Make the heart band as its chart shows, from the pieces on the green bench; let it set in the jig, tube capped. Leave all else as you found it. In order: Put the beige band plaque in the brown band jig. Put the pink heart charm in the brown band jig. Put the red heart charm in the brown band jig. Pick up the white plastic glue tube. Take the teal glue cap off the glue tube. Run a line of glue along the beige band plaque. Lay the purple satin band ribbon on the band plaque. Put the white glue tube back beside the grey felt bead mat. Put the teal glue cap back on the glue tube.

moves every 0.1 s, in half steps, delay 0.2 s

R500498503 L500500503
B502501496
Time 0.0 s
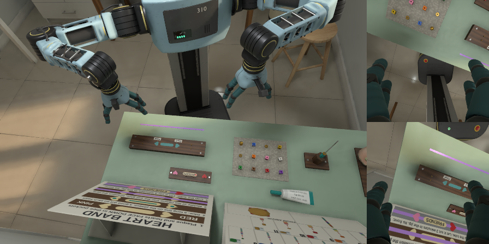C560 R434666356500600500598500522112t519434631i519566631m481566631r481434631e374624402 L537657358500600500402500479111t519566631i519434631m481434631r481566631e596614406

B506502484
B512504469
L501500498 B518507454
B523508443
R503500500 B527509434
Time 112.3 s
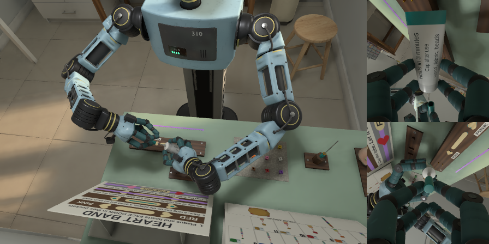C560 R458672333571570496484521596008t519490631i519514631m481507631r481494631e385659399 L472691330447552567448542426032t519524631i519475631m481480631r481522631e562662341

Ri503494498
R492498501508508509500t500502499i502495499 Li500507498m500503499r501495499
R475500496521522525500i502495499m500498499r500502499 Lt500497499
R462506490531538541500i502496499 L506498502488508511500t500497500i500506499r501496499
R454520484536548552500i502496498 L513494503465520534500m500502499
R451536481535556556500t500502499i501496498m500499499r500501499 L518492507445532553500t500497500
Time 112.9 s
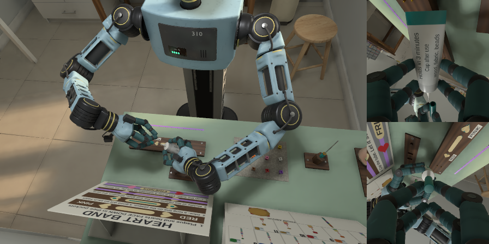C560 R456672332566575497489514598008t519489631i519514631m481507631r481494631e385657398 L472691330447552567448542426032t519524631i519476631m481479631r481522631e562662341

R451550478532560559500i501496498 L517490511430540565500
R450564476526562560500i501497499 L512492514425544565500
R450578473524564560500i501497499 L506492515422546565500i500505499
R450592473516564559500i501497499 L502494517422548563500t500498499r501497499
R452606474511562557500i501497499r500501500 L501494518420548561500
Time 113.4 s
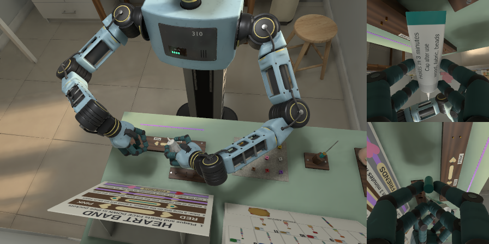C560 R445682328532595498526493596009t519489631i519514631m481508630r481493630e387651391 L474690331441557558425489435032t519524631i519475632m481479631r481522631e568664343

R459608477505552548500i501497499 L498496519418550560500
R470600483502534532500i501497499e521518486 L497498520415550558500
R479582491499518517500i501497500m500499500 L494498521415550555500
R490564497i501497499 L492498522413550551500
R494546501 L492500522413550548500
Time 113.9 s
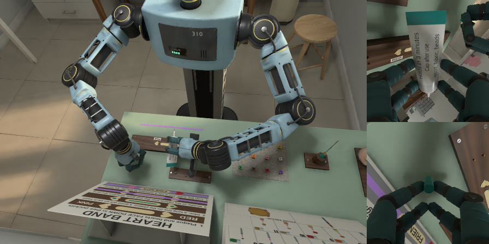C560 R436702323500600500560500580009t519489631i519514631m481508630r481493631e392653386 L474690334434560546428432485032t519524631i519475632m481479631r481522631e575667347

R499530502 L491500524411550547500
R499518502 L491504524410550545500
L491506524408550541500
L490506522407552539500
L490508522404550536500
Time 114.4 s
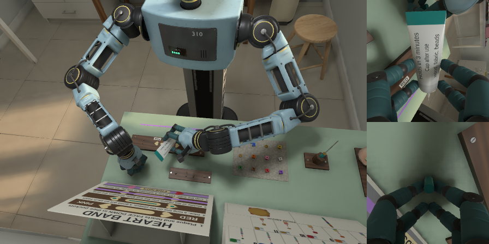C560 R435710322498600499561502579009t519489631i519514631m481508631r481493631e393655386 L472690338427561532460425552032t519524631i519475632m481479631r481522631e580670351

L487510523404550533500
R502498501 L487514523404550530500
L489520520412546527500
L491526518427536521500
L494526513450524514500
